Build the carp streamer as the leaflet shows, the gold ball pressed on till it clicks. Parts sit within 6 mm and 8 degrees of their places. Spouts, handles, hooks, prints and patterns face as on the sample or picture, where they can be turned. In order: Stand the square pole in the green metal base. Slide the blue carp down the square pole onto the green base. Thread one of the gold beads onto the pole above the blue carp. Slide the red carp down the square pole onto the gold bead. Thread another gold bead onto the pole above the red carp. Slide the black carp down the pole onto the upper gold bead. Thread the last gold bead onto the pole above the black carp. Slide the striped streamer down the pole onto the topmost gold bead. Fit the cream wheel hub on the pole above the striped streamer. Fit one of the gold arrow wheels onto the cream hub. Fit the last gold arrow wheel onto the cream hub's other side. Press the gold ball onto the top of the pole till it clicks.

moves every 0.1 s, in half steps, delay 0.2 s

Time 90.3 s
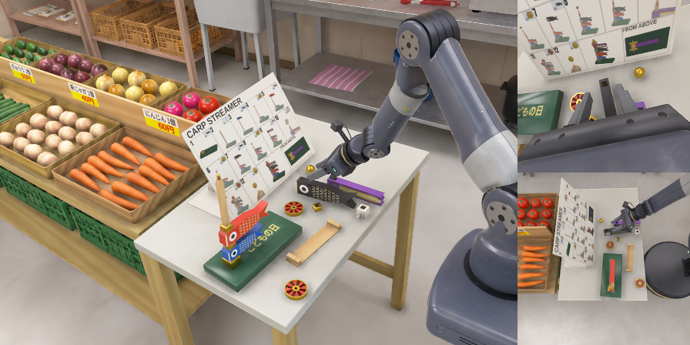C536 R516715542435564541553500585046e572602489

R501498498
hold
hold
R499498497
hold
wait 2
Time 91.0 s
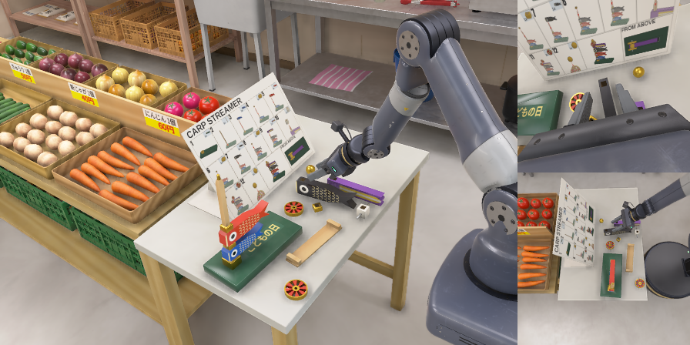C536 R516715541435564541553500585046e572602489

R495512502
R488526505
R485538508
R486540509
R489532508
R490524506
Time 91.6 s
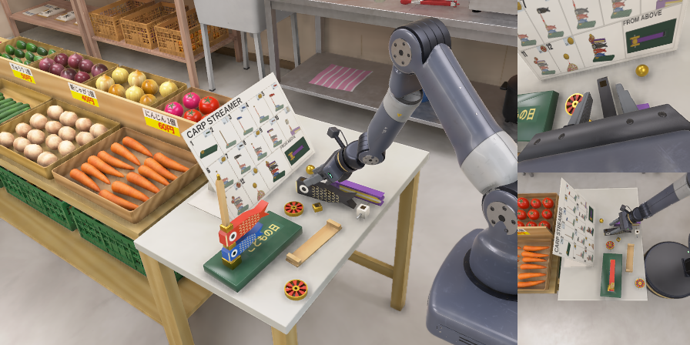C536 R513722543435564541553500585046e569607491

R492520503
R494516504
hold
R501502498
R501498498500500500460
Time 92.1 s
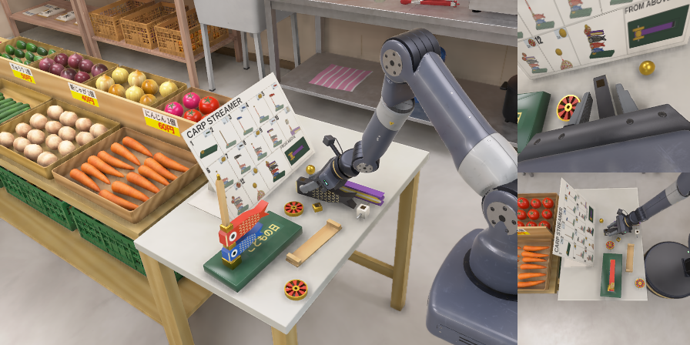C536 R511728545435564541553500585046e565613495

R501498498498500499460
R501498498500500500460
R502498501500500500464
hold
hold
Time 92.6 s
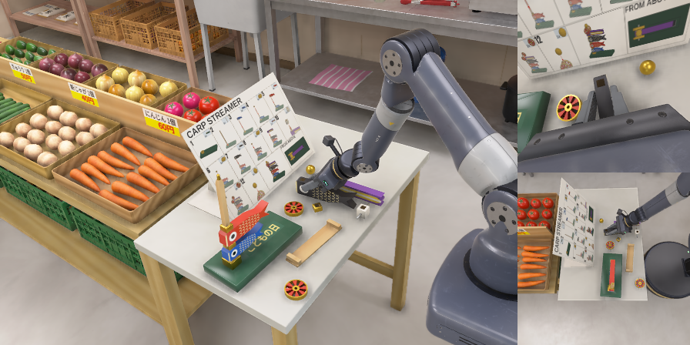C536 R511728545435564541553500585024e565613495

R501496498
R501478498
R499456497502498501500
R490438484503488504500
R481430468504478506500
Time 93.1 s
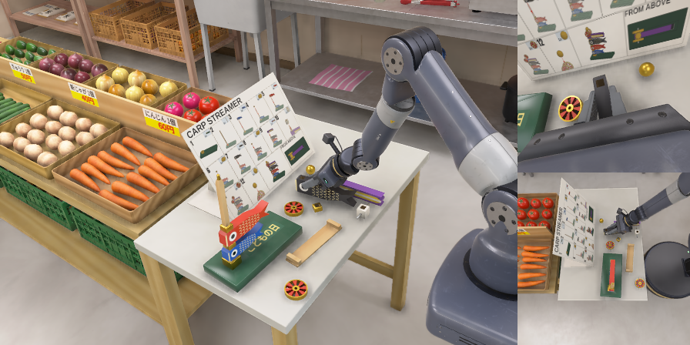C536 R511725545435564541553500585023e566612494

R473430457504472506500
R470438449502468505500
R475452456500472504500
R483468471501480503500
R492484485
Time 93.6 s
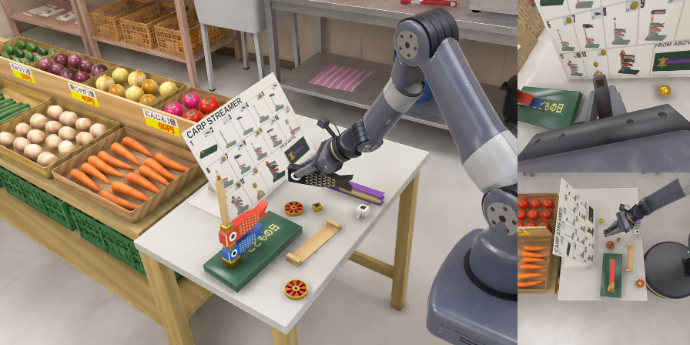C536 R505708534424560526533500594023e570601486

hold
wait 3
R502498501
hold
R502498501
hold
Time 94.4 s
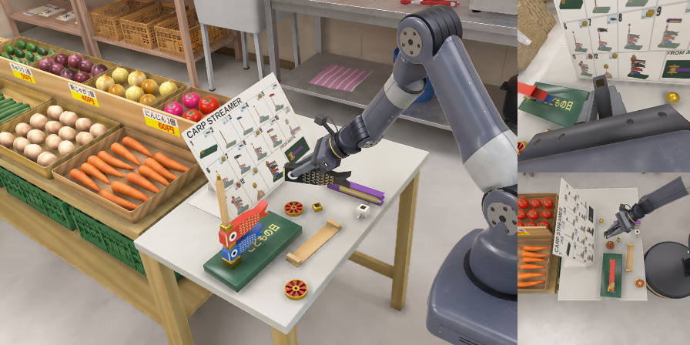C536 R503705532422559522527499596023e571598484

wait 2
R493488487500492500500
R484474474500484500500
R474456455499476502500
R466442440499468502500
R460434430500464500500
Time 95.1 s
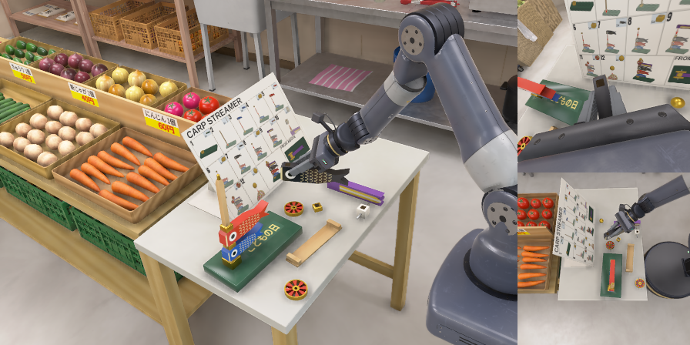C536 R500702528421559516519499598023e571597483

R460434425500462500500
R461434424500462500500
R461432424500462500500
R461432419499460497500
R461434422499462497500
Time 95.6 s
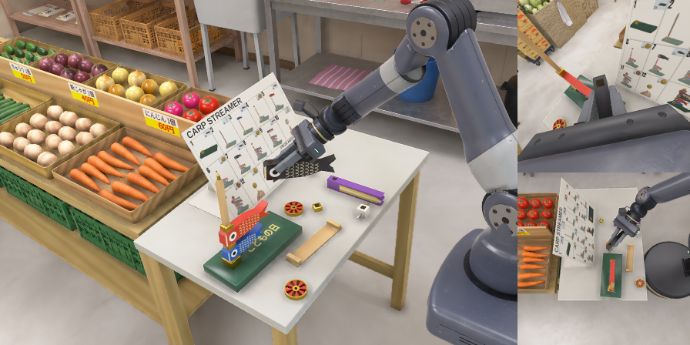C536 R489684508420559488485499599023e572589472

R462434420501462498500
R464434421502462496500
R463432423502462496500
R464432425502462496500
R465434428501464498500
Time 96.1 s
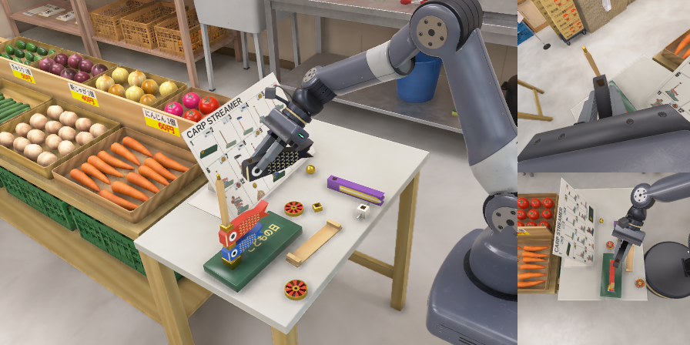C536 R479666486432562462451499587023e570585463

R467438433501466498500
R476452450501474498500
R485468468500484500500
R495484484499492502500
R500494496
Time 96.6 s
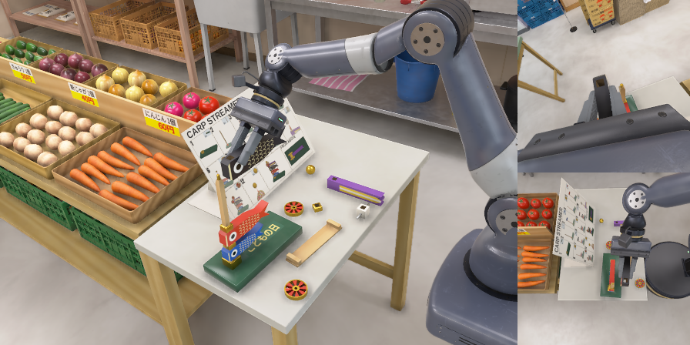C536 R470651469447565445427500569023e566585457

R502498501
hold
R499498502
R490500511
R480502521
R472504528499500502500
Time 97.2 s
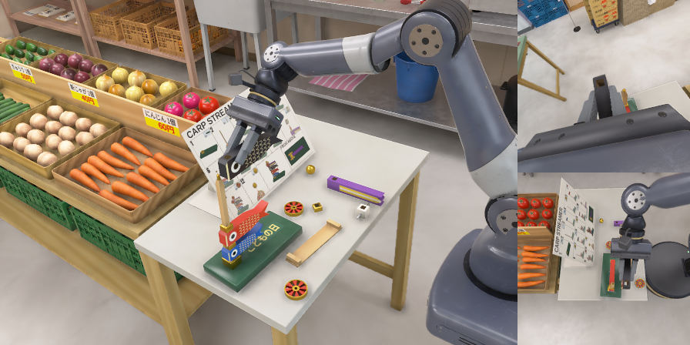C536 R469649468448564443426499567023e565585457

R472506528
R481510519
R491514509
R496516503
R502516501
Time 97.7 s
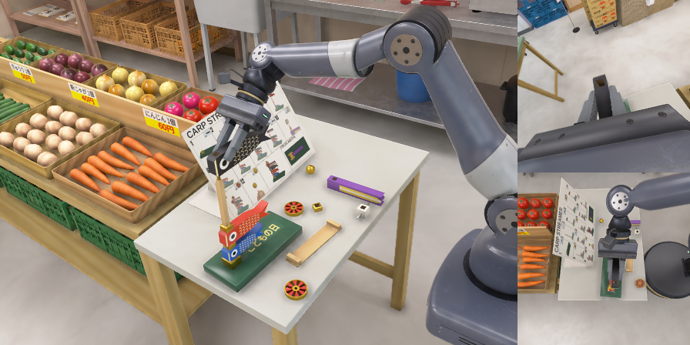C536 R462651474448564443426499567023e558591462

R503516499
R503516499
R503516499
R503516499
R503522499
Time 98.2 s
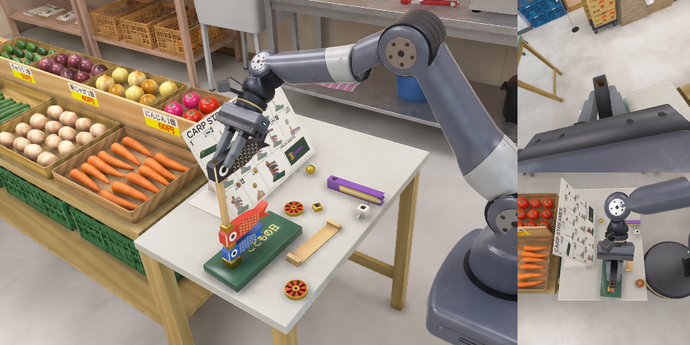C536 R462656475448564443426499567023e557593463

R503532499
R501548498
R501564498
R501570498
R501570498
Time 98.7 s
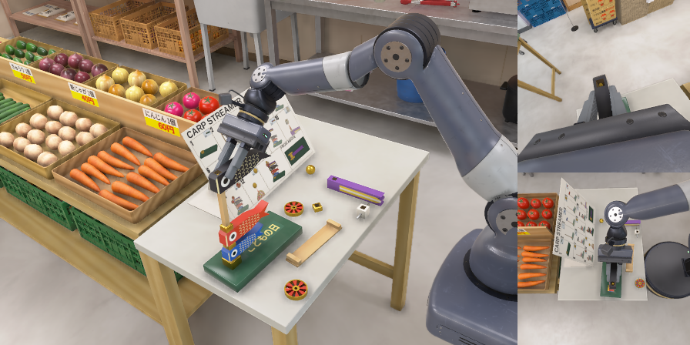C536 R461665475448563443426499567023e555595465

R501564498
R501558498501500498500
R501544498
R503530499
R502518501
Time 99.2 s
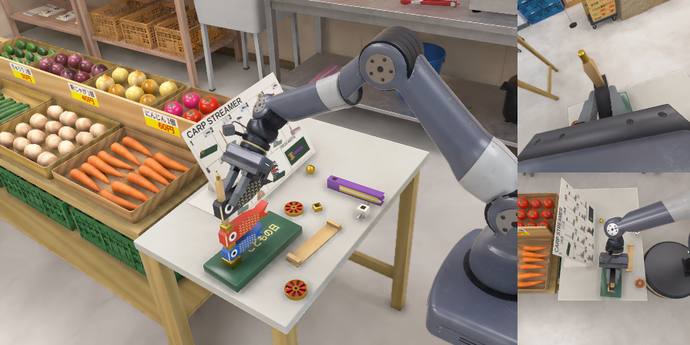C536 R461684475448564443426500567023e549602468

R502510501
R503504499
hold
hold
hold
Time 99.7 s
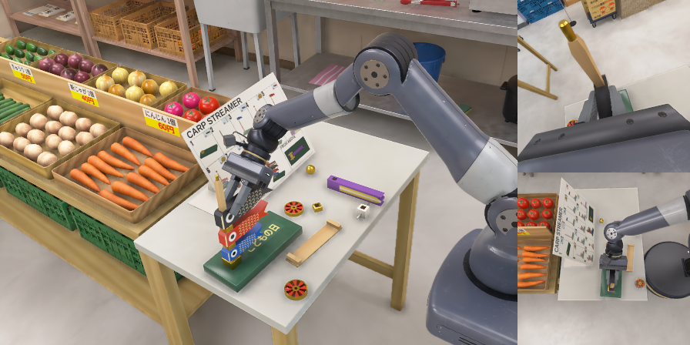C536 R461689475448564443426500567023e547604470

R503500499501500498515
hold
hold
hold
R508492506
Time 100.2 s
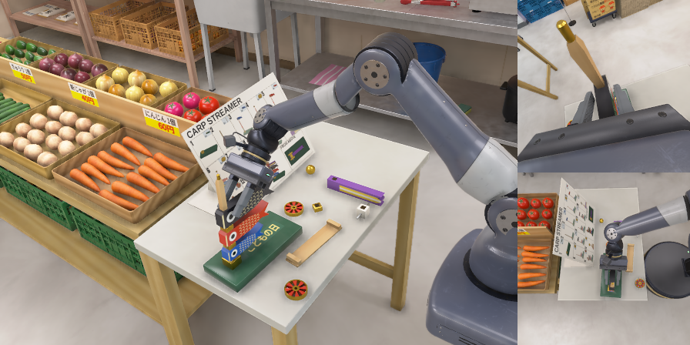C536 R461690475449564443426500567038e547604470

R517480515
R527468527499502502507
R534460535
R543458547504506502500
R557460561510512503500
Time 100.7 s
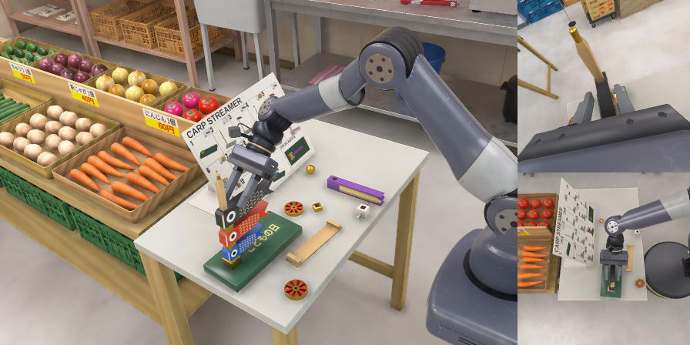C536 R465685479448564444426500568044e550602470

R570470570512518504500
R574486574512524504500
R578508572508526502500
R578528567504524500500
R576546562504524497500
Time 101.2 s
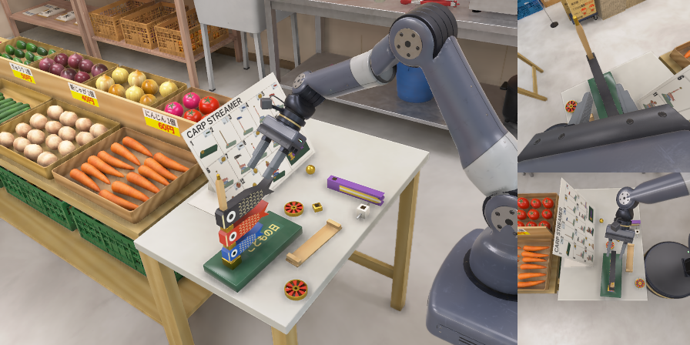C536 R482678497438566458438492578045e564593472

R573558555502524496500
R570568552498522495500
R566574547497520492500
R563576544497518492500
R562580541497518492500
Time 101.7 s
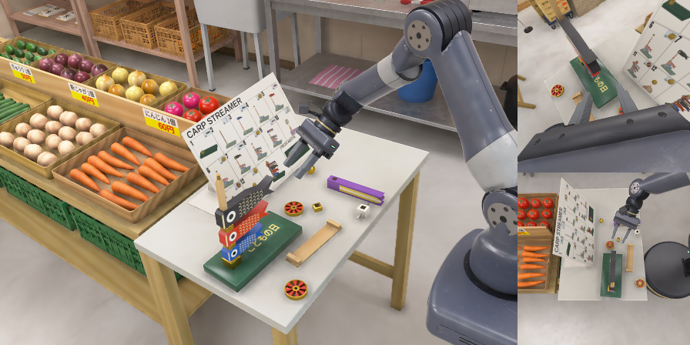C536 R502693514432569473457493590045e572593479

R557580538497516492500
R552578534497514492500
R544568527497512492500
R533548519498510495500
R519528512
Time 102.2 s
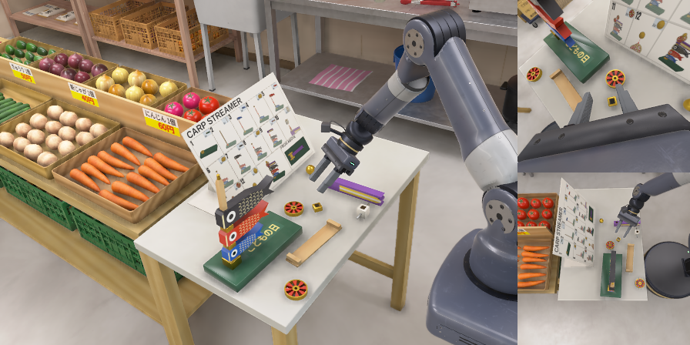C536 R517715524434573481471498596045e576603492

R507510504499502497500
hold
hold
hold
hold
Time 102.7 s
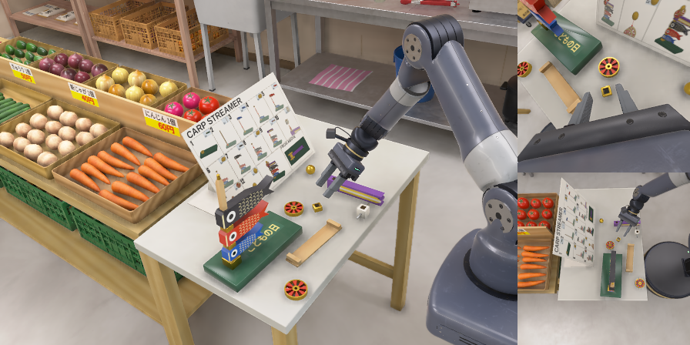C536 R520721527436574483474500597045e576607496

hold
R499498497
hold
R501498498
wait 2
R496514498
R491528495502498501500
R486538493
R483542494
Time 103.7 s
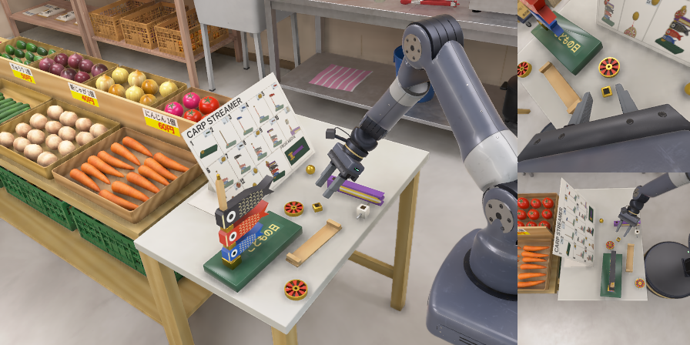C536 R520722527436574483474500597045e576608496

R487536495
R492526498
R495520497
R495516497
R496508498
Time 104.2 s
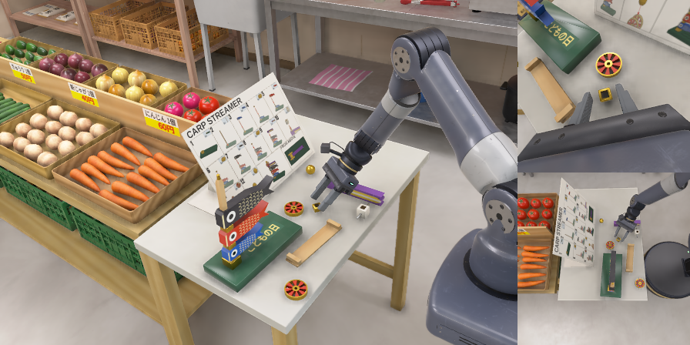C536 R516731526435574483473499596045e572615500

R499502497
hold
R501498498500500500460
R502498501500500500460
R502498501500500500460
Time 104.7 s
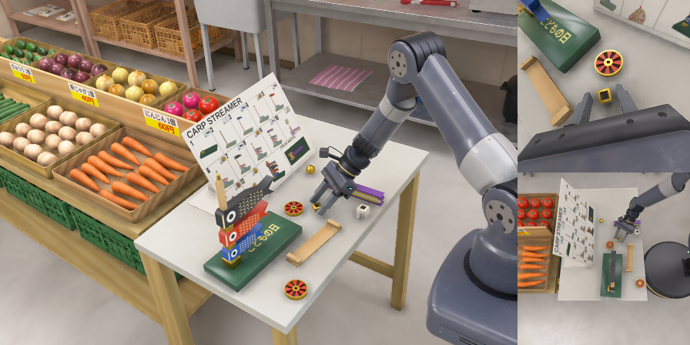C536 R515734525435574483474499596045e571617500

hold
R501498498
hold
R501490498
R500472500
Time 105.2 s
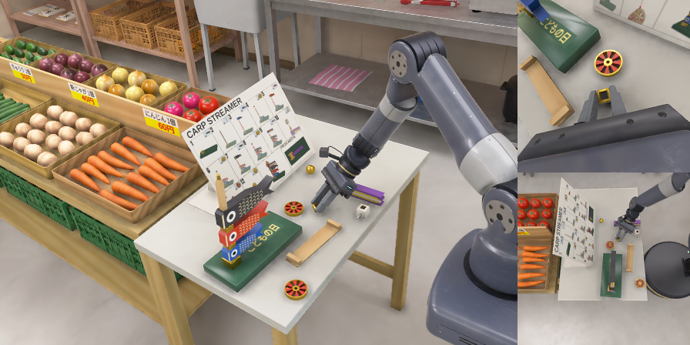C536 R515734525436575483474499596023e571617500

R496454494
R489438481499496502500
R482428470498492504500
R476426463497490505500
R477436461497490505500
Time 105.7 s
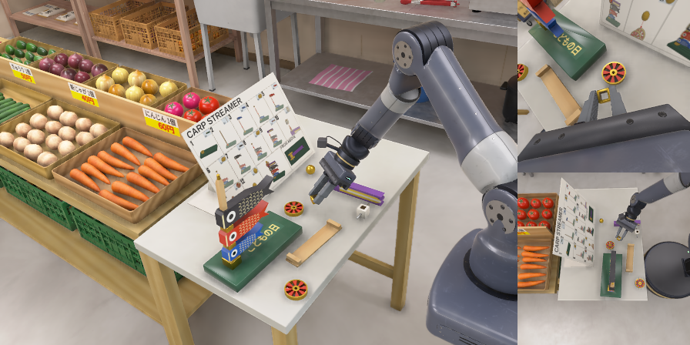C536 R513723523435574481472499596023e572610496

R483454471498492504500
R490472484
R497488492500498500500
hold
hold
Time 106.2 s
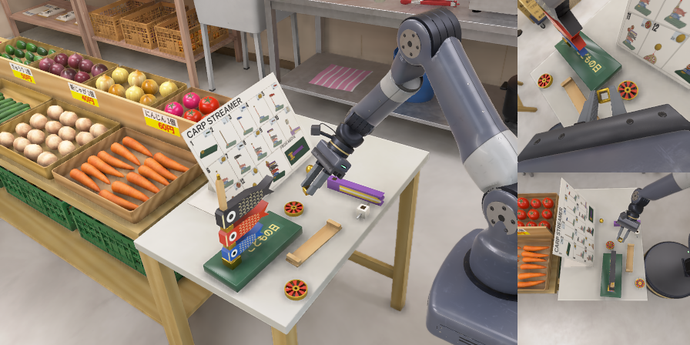C536 R509710515435572476466500594023e572601488

hold
hold
hold
R502498501
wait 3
R494484490499498502500
R488466480501494503500
R479446467501490503500
R472430454499486502500
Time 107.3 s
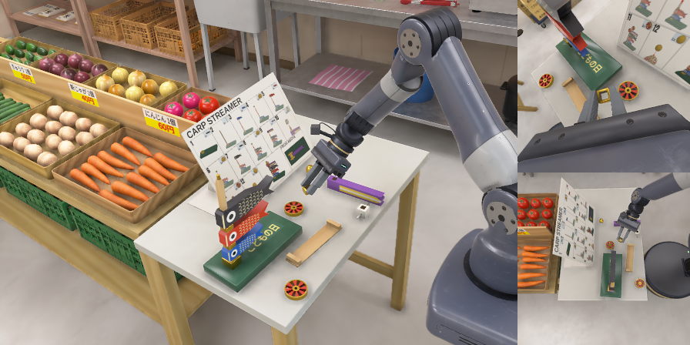C536 R508709515435571475465500594023e572600487

R468420448499484502500
R465418446499482502500
R461418444498482499500
R458422442500482496500
R452428440502482492500
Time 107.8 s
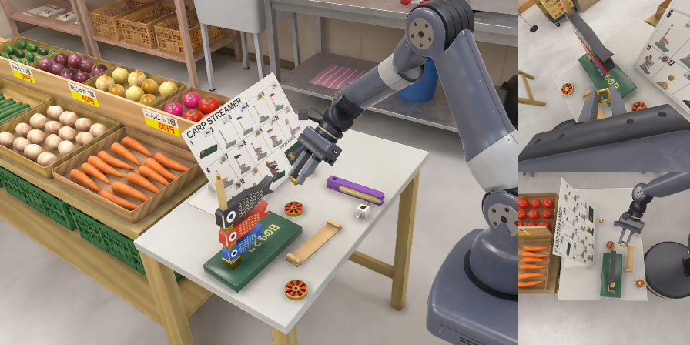C536 R500690503437571467453499588023e572590475

R448436440502482492500
R443442437501484494500
R438446437500484496500
R436448436501484498500
R436450436502484501500
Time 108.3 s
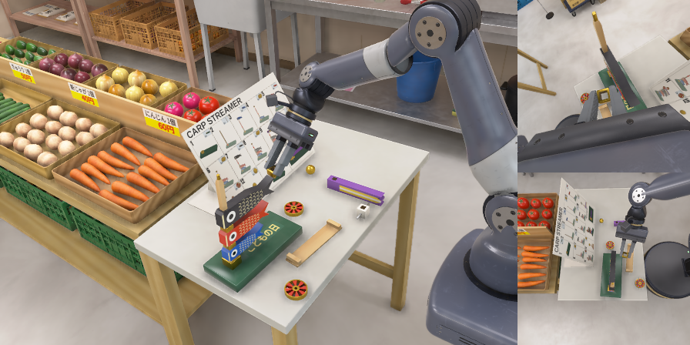C536 R487672486448575459439502579023e570585462

R440452438501484503500
R448454444500486504500
R462464456499490506500
R477474470499494506500
R489486486
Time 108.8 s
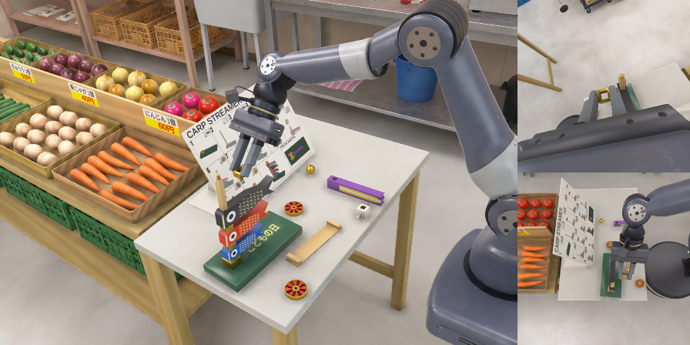C536 R470658468455575452428501569023e563586456

R497494496500498500500
R502498501
hold
hold
hold
